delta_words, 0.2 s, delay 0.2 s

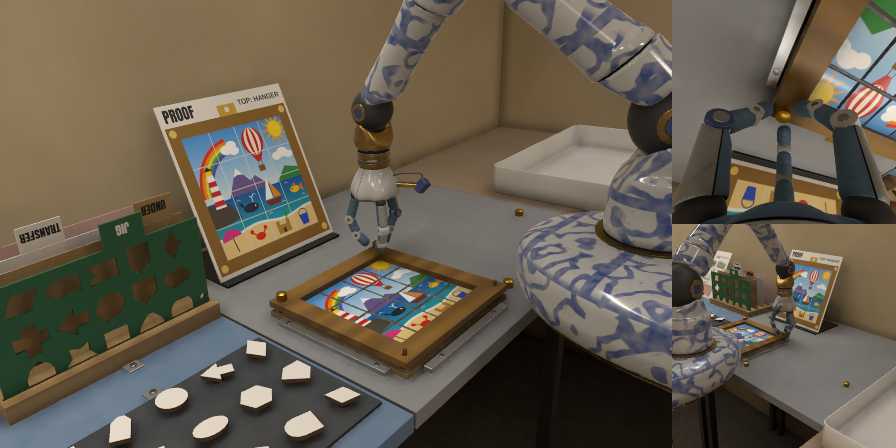R 53 454 1034, 0 100 0, -75 0 -66, 28, tips 0 -23 146, 19 11 146, -19 11 146. Base. Camera 1321, -2 37 93, 100 6 0

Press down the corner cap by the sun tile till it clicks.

R up 7 open 2t500499500i501501500m500500500 B500500500
